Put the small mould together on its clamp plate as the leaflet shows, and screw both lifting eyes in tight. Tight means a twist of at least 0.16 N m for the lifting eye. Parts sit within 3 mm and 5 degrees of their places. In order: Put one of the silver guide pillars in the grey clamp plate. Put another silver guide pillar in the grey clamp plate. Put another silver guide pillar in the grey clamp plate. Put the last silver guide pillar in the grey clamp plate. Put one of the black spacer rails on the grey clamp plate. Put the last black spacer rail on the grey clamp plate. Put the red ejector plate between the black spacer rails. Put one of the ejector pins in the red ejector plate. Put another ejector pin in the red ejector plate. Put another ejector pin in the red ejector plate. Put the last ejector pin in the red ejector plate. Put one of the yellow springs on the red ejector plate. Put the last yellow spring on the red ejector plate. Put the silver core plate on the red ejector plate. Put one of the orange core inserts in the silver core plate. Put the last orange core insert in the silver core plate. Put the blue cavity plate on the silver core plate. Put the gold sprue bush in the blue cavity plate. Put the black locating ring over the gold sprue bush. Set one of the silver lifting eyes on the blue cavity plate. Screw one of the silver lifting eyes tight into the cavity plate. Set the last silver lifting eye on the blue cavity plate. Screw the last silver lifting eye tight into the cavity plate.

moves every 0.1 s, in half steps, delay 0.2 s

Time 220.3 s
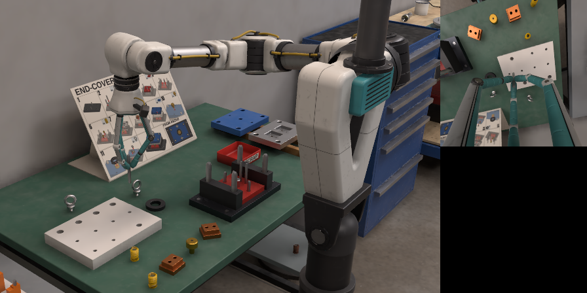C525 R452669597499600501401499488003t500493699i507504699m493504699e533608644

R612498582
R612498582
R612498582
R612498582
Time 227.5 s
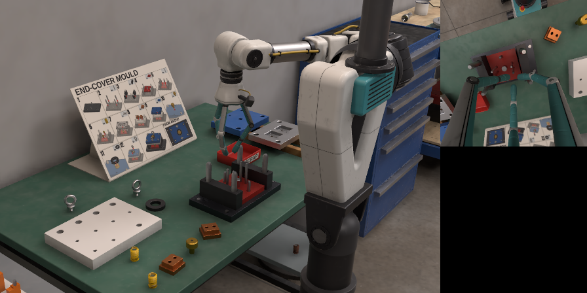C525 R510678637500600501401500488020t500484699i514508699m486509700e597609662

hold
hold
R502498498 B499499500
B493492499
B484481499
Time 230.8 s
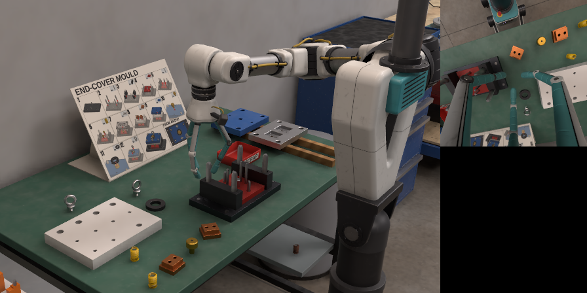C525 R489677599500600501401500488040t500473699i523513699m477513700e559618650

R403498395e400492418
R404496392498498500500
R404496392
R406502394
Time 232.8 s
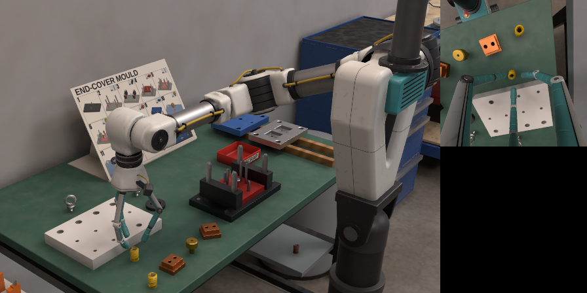C525 R452702560500600500401500487040t500473699i523513699m477513700e528626612

R502540502
R502524498
hold
hold
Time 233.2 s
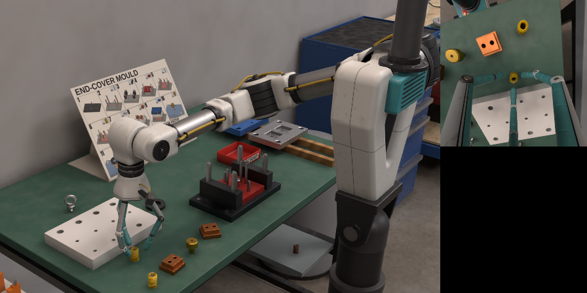C525 R453710561500600500401500487040t500473699i523513699m477513700e530630612

Rt500504500i496497500m505497500
hold
Rt500504500i496498500m505497500
Rt500504500i496498500m505497500
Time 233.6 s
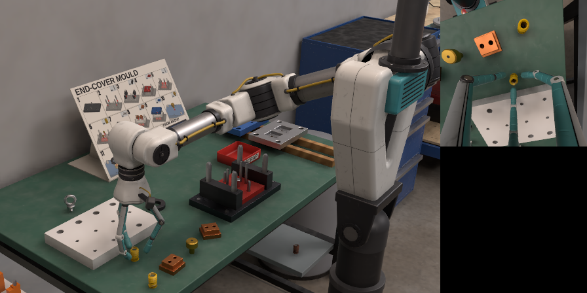C525 R453711561500600500401500487038t500474699i522513699m478512700e530630612

Rt500504500i496498500m505497500
Rt500504500i496498500m505497500
Rt500504500i496498500m505497500
Rt500504500i496498500m505497500
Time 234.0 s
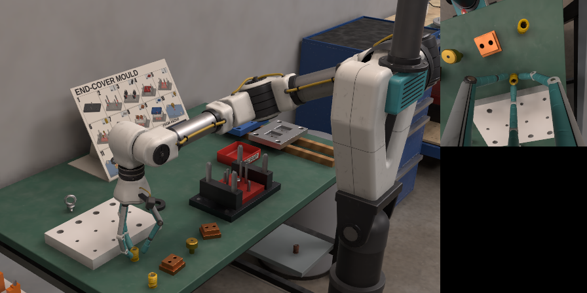C525 R453711561500600500401500487022t500481699i516509699m486508700e530630612

Rt500504500i496497500m505497500
Rt500502499i497498499m504498498
Rt500506498i492495497m509495496
Rt500510496i487492494m514492493
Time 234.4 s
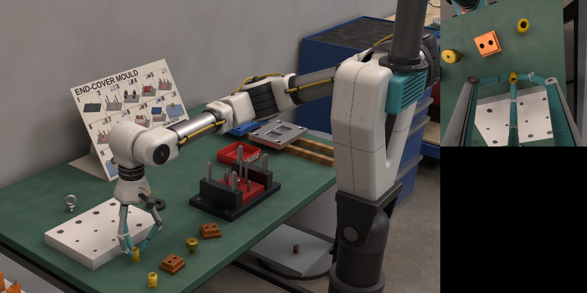C525 R453711561500600500401500487016t500484700i513508700m489506700e530630612

Rt500511496i486492494
hold
hold
Rt500509497
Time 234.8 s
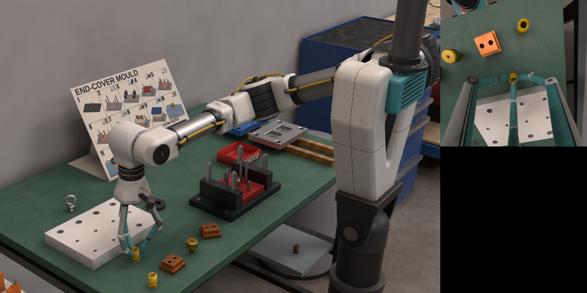C525 R453711561500600500401500487014t500485699i513508699m491505699e530630612

hold
R502500500
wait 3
R502488498
R502472498
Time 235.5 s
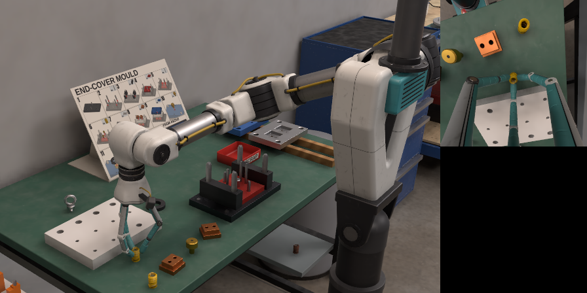C525 R453711561500600500401500487014t500485699i512508699m491505699e530631612

R500448498
R500426498
R501400496e487450517
R502376498500500500500
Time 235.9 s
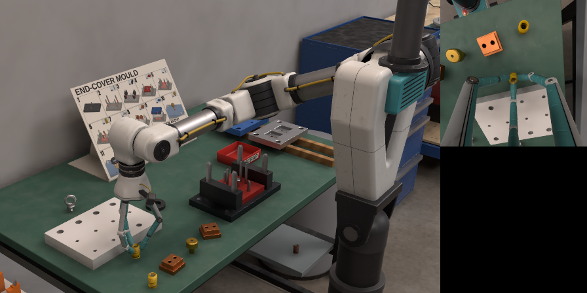C525 R453706561500600500401500487014t500485699i512508699m491505699e529628613

R507362503
R518364514
R544396541
R569432569
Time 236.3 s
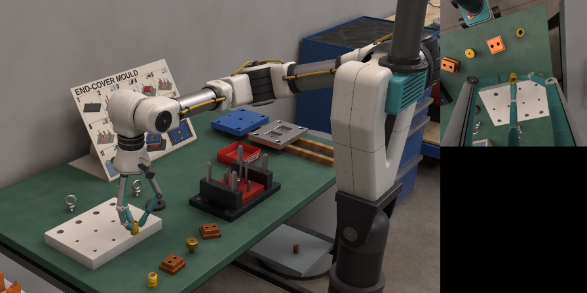C525 R454686562499600500401499487014t500485699i512507699m491505699e528618618

R590468588
R598484599i487491494m513493495e587502603
R602496600e597502601
R605498601
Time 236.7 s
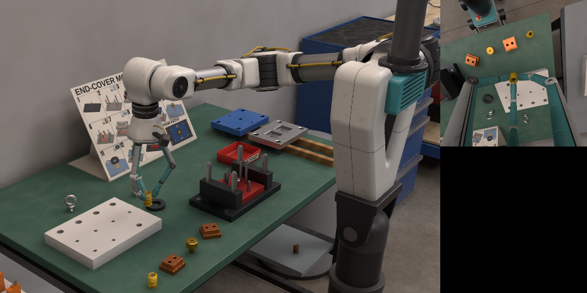C525 R465675573499600500401499487014t500485699i512507699m491505699e538617633

R604498600
R602498600
R602498600
R600498600
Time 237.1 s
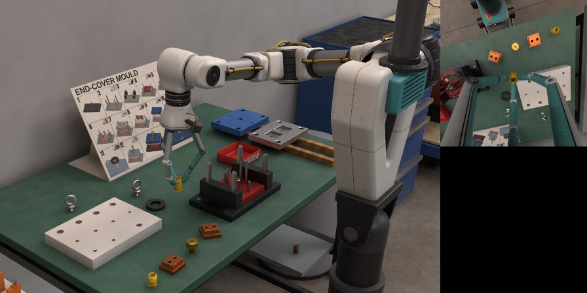C525 R482675591499600500401499487014t500485699i513507699m491505699e556617648

R602498600
R602498598
R602498600
R600498600
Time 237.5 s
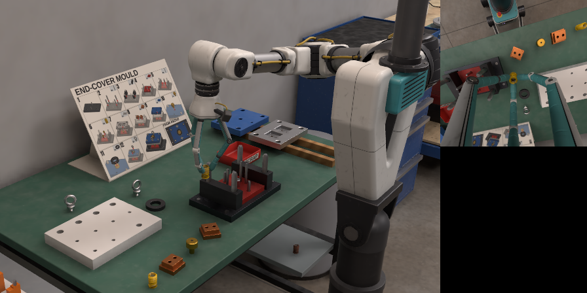C525 R499675608499600500401499487014t500485699i513507699m491505699e577616659

R602500600e644472531
R600508596
R584536582
R563570560
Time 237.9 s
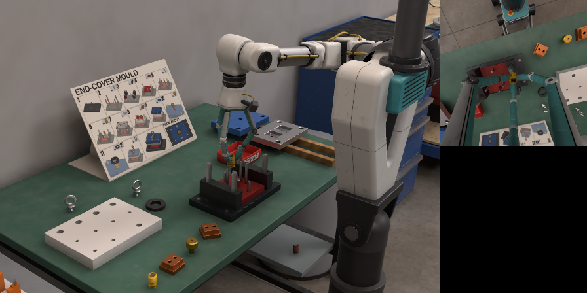C525 R515675625499600500401499487014t500485699i513507699m491505699e601613665

R537590535
R518588514
R507560503
R502530498
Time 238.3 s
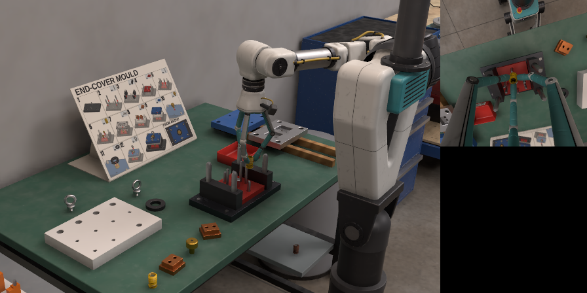C525 R525687635500600500401500487014t500485699i513507699m491505699e612616664

hold
R499500496
hold
hold
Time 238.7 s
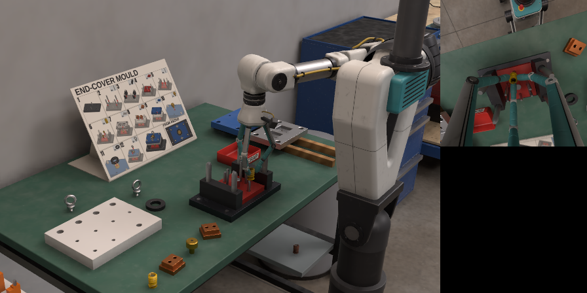C525 R526693636500600500401500487014t500485699i513507699m491505699e613617664

Rm512493495
hold
R499500496
R499502494t500506498i491493496m507495497
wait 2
Rm508496497
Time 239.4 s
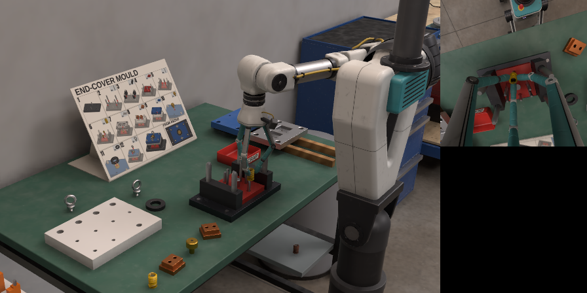C525 R526693635500600500401500487015t500484699i513507699m490505699e612618664

hold
hold
R499500496
R500504498
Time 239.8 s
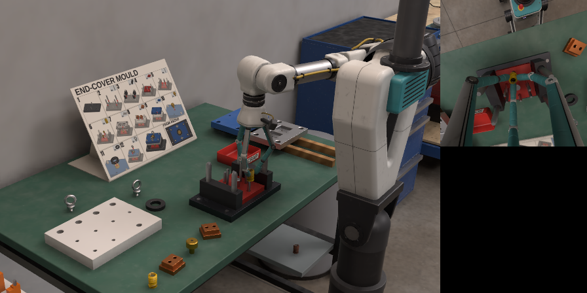C525 R526693635500600500401500487015t500484699i513507699m490505699e612618664

R500508498
R502510498
R501510496
R501510496
R501508496
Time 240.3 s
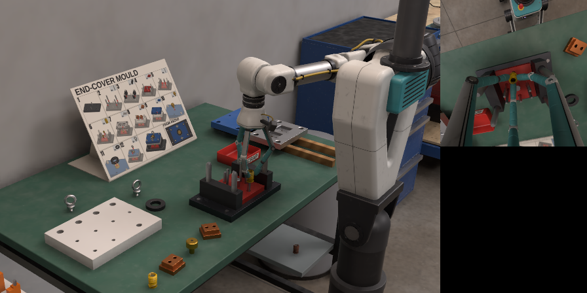C525 R525695635500600500401500487015t500484699i513507699m490505699e612619664

hold
hold
hold
R502508498
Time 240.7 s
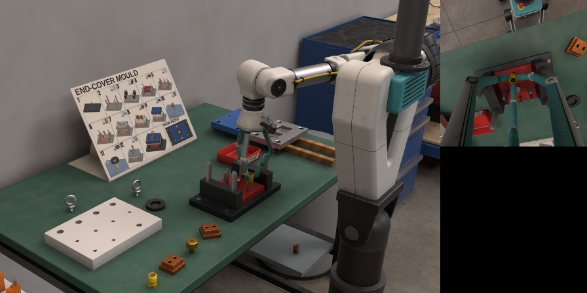C525 R525696635500600500401500487015t500484699i513507699m490505699e612619663

R502520498
R502526498
R501526496t500508498i490494496m508495497
Rt501509498i489493496m510494497
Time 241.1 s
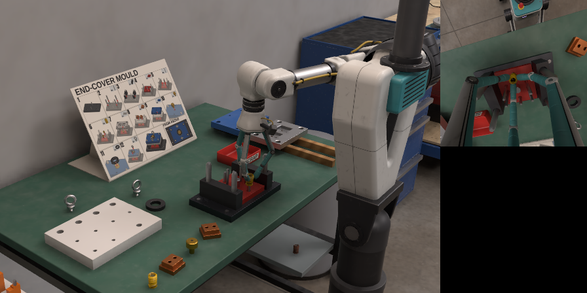C525 R525698635500600500401500487015t500484699i513507699m490505699e612620663

R501508496t501510497i488491495m512493496
Ri488489495m514492495
hold
hold
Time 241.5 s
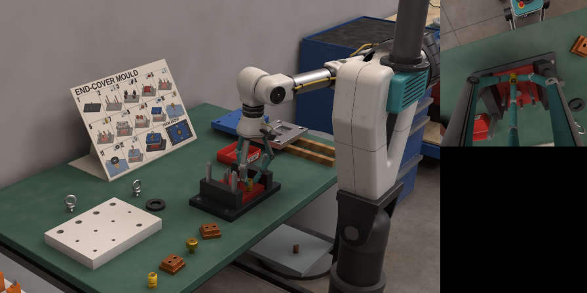C525 R525701636500600500401500487014t500485699i512508699m489506700e612621663

R501500496
R501504496
R501506496
hold
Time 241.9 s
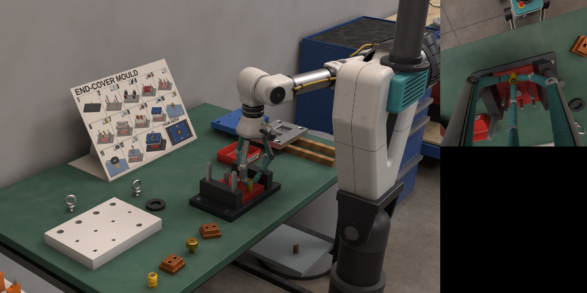C525 R525701636500600500401500487014t500485699i512508699m490505700e612621663

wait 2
R501500496t500507498i491492496m511494496
Rt500502499i497497499m504498499
Rt500499500i501500500m499500500
Rt500499500i501501500m499501500
Rt500498500i502501500m499501500
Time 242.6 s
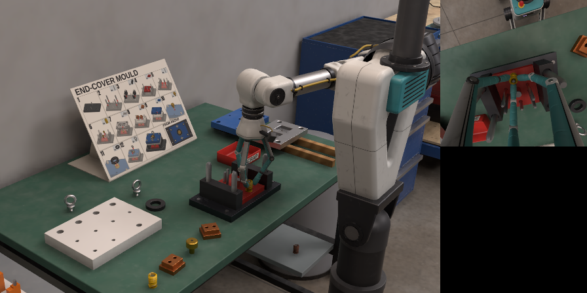C525 R525702636500600500401500487016t500484699i513509699m489506700e612622663

Rt500497500i502501500m499501500
Rt500494500i505502500m495503499
Ri505502500m492505499
Rt500497501m494504500
Ri502501500
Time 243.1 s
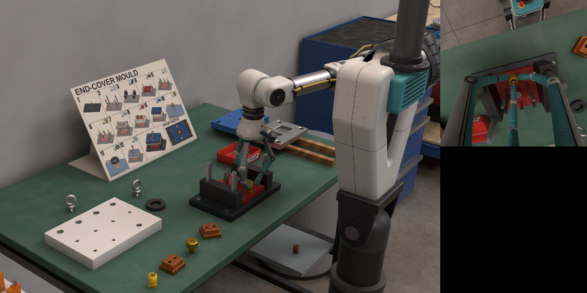C525 R526702635500600500401500487026t500479699i517511699m484509699e612622663

hold
Rt500499500
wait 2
R501470496
R501440496
R499402494e503456514
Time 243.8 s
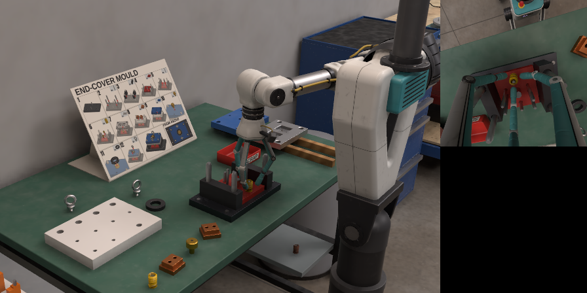C525 R525702635500600500401500487034t500476699i520512699m480512700e612622663

R495384487500502500500t500497500i503501501m498501500e493450514
R477390460500506500500e466462512
R459416429500512498500e429484504
R442450398500516498500e401506496
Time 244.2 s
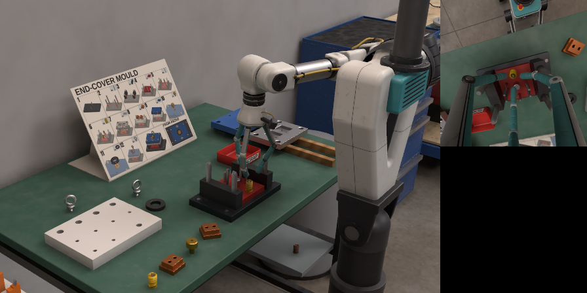C525 R525687635499600500401499487037t500475699i521512700m479512700e611615665

R431476384500518498500
R427490377500518500500
R427496375500518500500
R429498375500518500500
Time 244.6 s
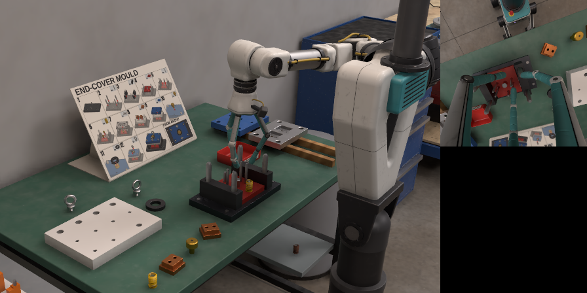C525 R516679619500600500400500496039t500473700i522513700m478513700e591617663

R429498375500518500500e379518453
R429498375500518500500e379490453
R427498375500518502500e379482447
R427498375500518502500e384488438
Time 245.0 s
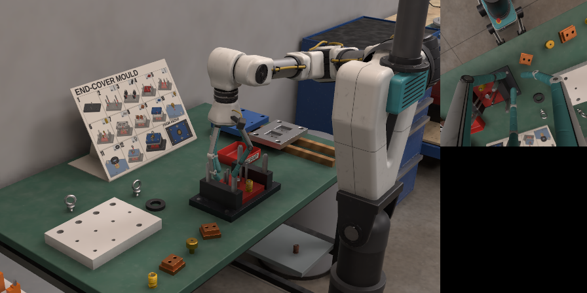C525 R504679599500600500400500507039t500473700i522513700m478513700e570620655

R429498375500518502500
R429498375498518500500
R429498375498518500500
R429498375498518502500e402486411
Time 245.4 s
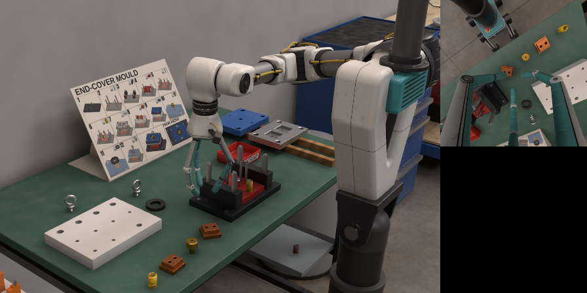C525 R491679578500600501401500517039t500473700i522513700m478513700e549619643

R429498375500516502500e406468410
R427496375500516502500e411468403
R429500377500518502500e421482397
R432516382498518502500
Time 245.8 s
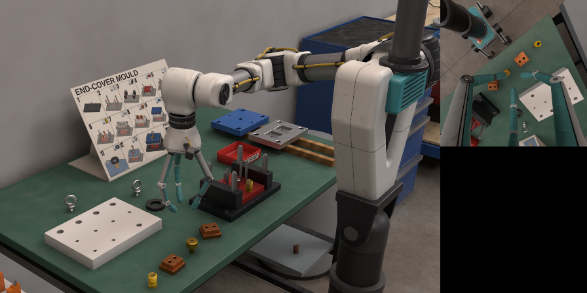C525 R479679558500600501404500527039t500473700i522513700m478513700e533615627

R439538393498518502500
R456574422
R476602456
R492608481
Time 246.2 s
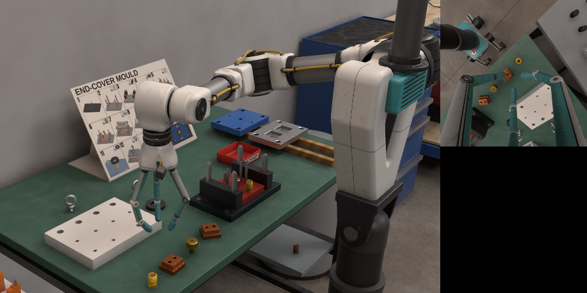C525 R468683539501600500407500537039t500473700i522513700m478513700e523617610

R499596494500502502500
R502562498
R502532498
hold
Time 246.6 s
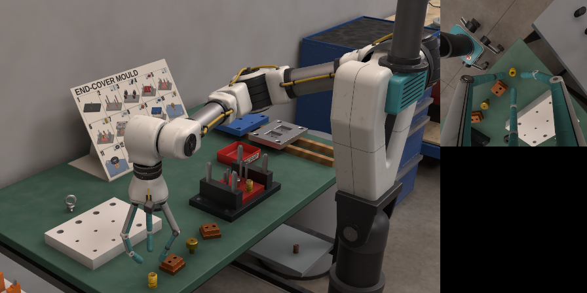C525 R466700535500600500408500539039t500473700i522513700m478513700e525625606

hold
hold
hold
R506516499e503502505
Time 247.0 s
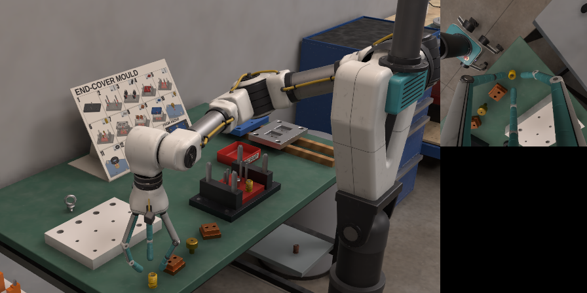C525 R466702535500600501408500539039t500473700i522513700m478513700e525626606

R509534502498498500500
R509546502
R506546501
R504532499
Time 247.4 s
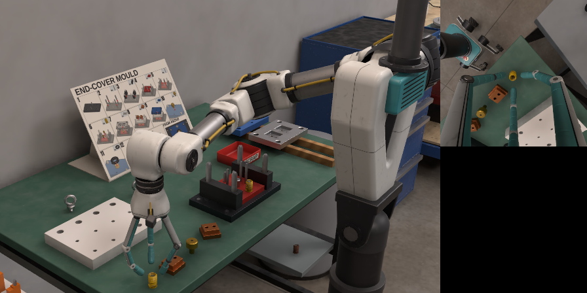C525 R467706536500600500408500538039t500473700i522513700m478513700e525627606

R502518498
R502506498
Rt500503500i497498500m503498500
Rt500505500i495497500m505497500
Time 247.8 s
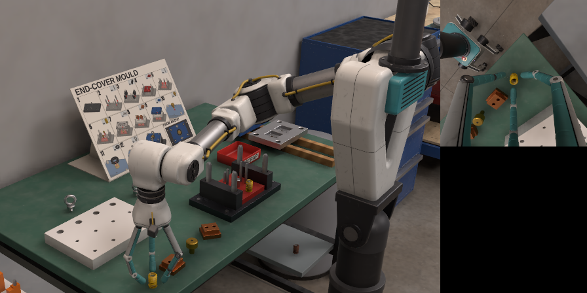C525 R467711536500600500407500538039t500473700i522513700m478513700e526630606

Rt500505500i495497500m505497500
Rt500505500i495497500m505497500
Rt500505500i495497500m505497500
Rt500505500i495497500m505497500
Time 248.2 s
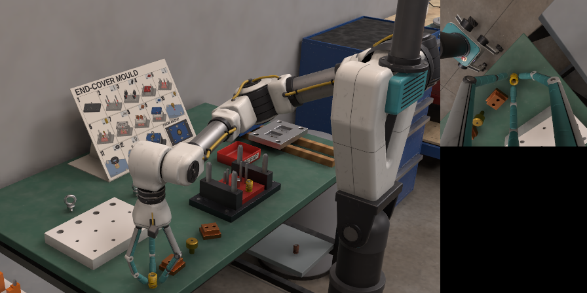C525 R467711536500600500407500538026t500480699i517510700m483509700e527630606

Rt500505500i495497500m505497500
Rt500505500i499499499m501500499
Rt500501500i497499499m502499499
Rt500504498i492496497m508496497
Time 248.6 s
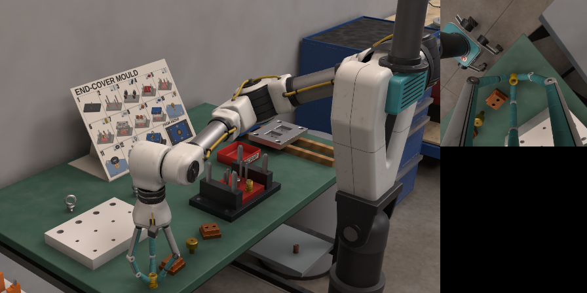C525 R467711536500600500407500538017t500485700i513507700m487507700e527630606

Rt500507497i486492495m514492495
Rt500511496i484491494m516491494
Ri484492494
hold
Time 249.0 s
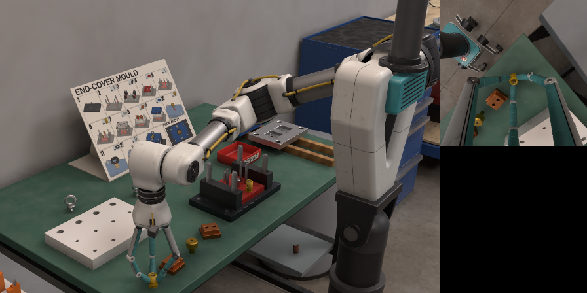C525 R467711536500600500407500538015t500486699i513506700m488506700e527630606

Rt500509497
Ri484492494m516492494
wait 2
R500488498
R500474498e498482500
R500452498
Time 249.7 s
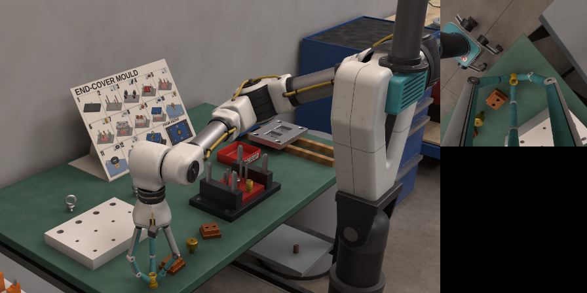C525 R467711536500600500407500538015t500487699i512506700m488506700e526630606

R502434498
R502408498
R500382500
R503366503i483493494m516493494e483436516
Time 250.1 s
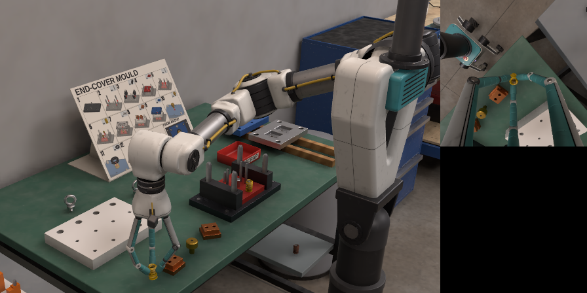C525 R467701536499600499407500538015t500487699i512506700m488506700e526625607

R507366511e486434522
R518392543e504446546
R532424577
R543456607
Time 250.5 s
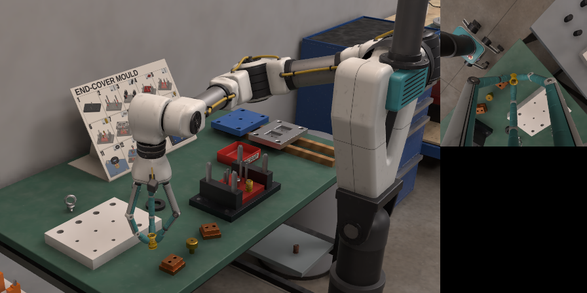C525 R468680538499600500407499538015t500487699i512507700m488507700e524615611

R548478622
R549492626
R549498628
R551498628
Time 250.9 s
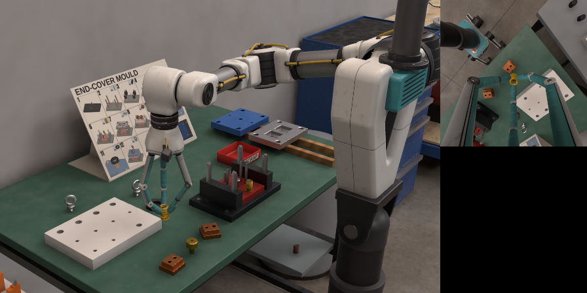C525 R475675557499600499407499538015t500487698i512507700m488507700e534613628

R551498628
R551498626e593488584
R549498626
R549498626
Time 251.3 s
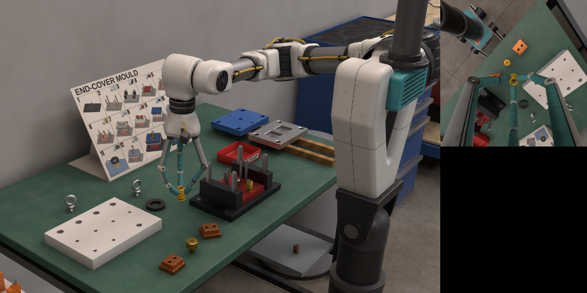C525 R483675579499600499407500538015t500487698i512507700m488507700e548613643

R549498626
R549498626502500498500
R549498628
R549498626
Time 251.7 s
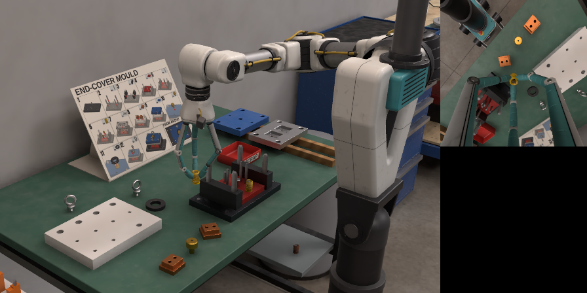C525 R491675601499600499407500538015t500487698i512507700m488507700e565611655

R549498626
R549498626e598478535
R549498628i483494493m516494494
R549500628
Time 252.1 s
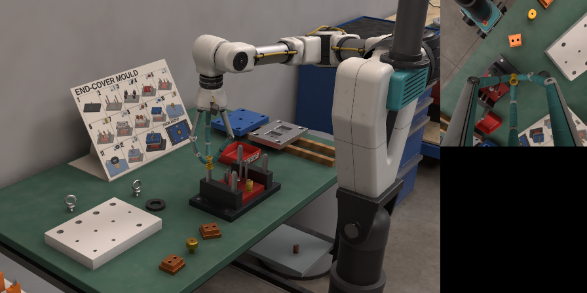C525 R499675622500600499407500538015t500487698i512507700m488507700e581609662

R548508622
R539540600
R529572573
R517590541
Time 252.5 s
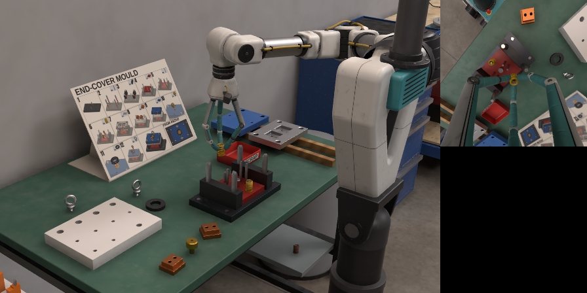C525 R507677643500600499407500538015t500487698i512507699m488507700e596607665

R508584517
R502556502
R502528498
hold
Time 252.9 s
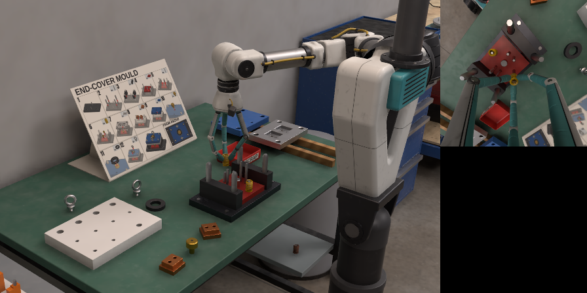C525 R509691649501600499407501538015t500487698i512507699m488507700e599613664

hold
hold
R497502497
R497504497
R497504497
